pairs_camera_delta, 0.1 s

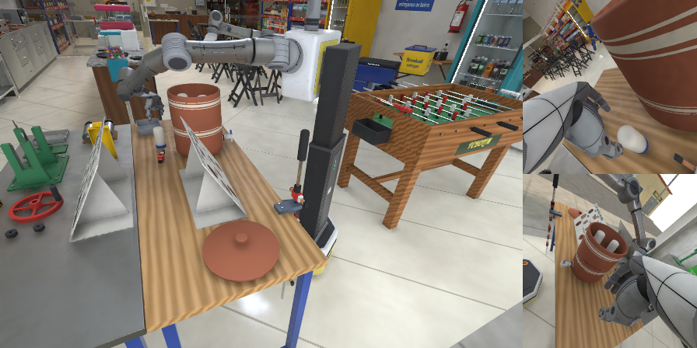R -288 -657 1529, -4 84 54, -30 51 -81, 36, tips 14 25 134, 25 77 136, 6 77 136, -11 43 71. L -541 -302 1353, -3 84 55, -35 51 -79, 44, tips 12 -9 134, 16 -93 135, 7 -47 80, -11 -44 71. Base. Camera 1481, 4 -84 -54

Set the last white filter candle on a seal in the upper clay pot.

R: position x=+0 y=+0 z=+0 grip=+1 thumb thumb_x=+0 thumb_y=+0 thumb_z=+0 index index_x=+0 index_y=+0 index_z=-1 middle middle_x=+0 middle_y=+0 middle_z=+0 ring ring_x=+0 ring_y=+0 ring_z=+0 | L: position x=+0 y=+7 z=+5 rotation rx=+0.1 ry=-0.2 rz=+0.4 grip=+1 thumb thumb_x=+0 thumb_y=+0 thumb_z=+0 index index_x=-1 index_y=+0 index_z=+0 middle middle_x=+0 middle_y=+0 middle_z=-1 ring ring_x=+0 ring_y=+0 ring_z=+0 | base forward=+0 left=+0 turn_left=+0.0
